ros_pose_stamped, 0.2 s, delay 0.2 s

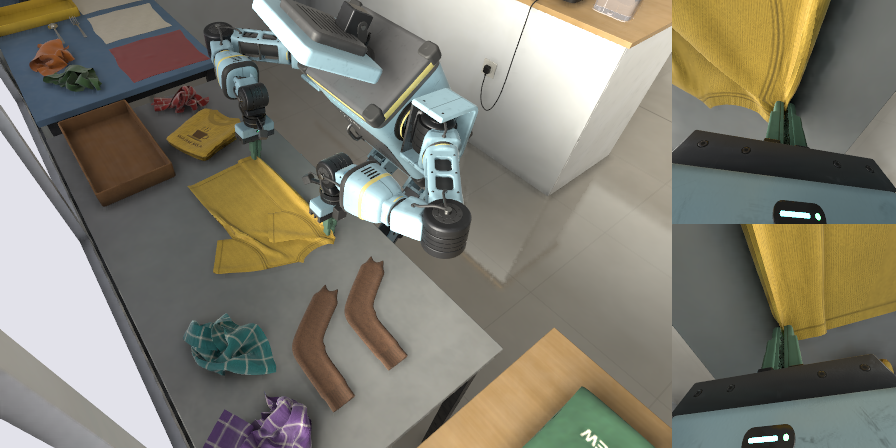R 388 -193 19, 12 0 -99, 99 3 12, 3. L 382 201 22, 10 0 -99, -99 -2 -10, 4. Base. Camera 828 838 954, -39 -52 -76, -80 59 0
right_pose: {position: {x: 0.3880, y: -0.1934, z: 0.0194}, orientation: {x: 0.696, y: 0.715, z: 0.039, w: 0.044}}
right_gripper: {position: 0.0033}
left_pose: {position: {x: 0.3817, y: 0.2013, z: 0.0216}, orientation: {x: -0.713, y: 0.699, z: -0.036, w: 0.038}}
left_gripper: {position: 0.0037}
base: {forward: 0.0000, left: 0.0000, turn_left: 0.000}

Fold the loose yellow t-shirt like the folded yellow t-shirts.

right_pose: {position: {x: 0.3853, y: -0.1939, z: 0.0182}, orientation: {x: 0.697, y: 0.716, z: 0.029, w: 0.036}}
right_gripper: {position: 0.0000}
left_pose: {position: {x: 0.3785, y: 0.2014, z: 0.0210}, orientation: {x: -0.713, y: 0.700, z: -0.027, w: 0.031}}
left_gripper: {position: 0.0000}
base: {forward: 0.0000, left: 0.0001, turn_left: 0.000}
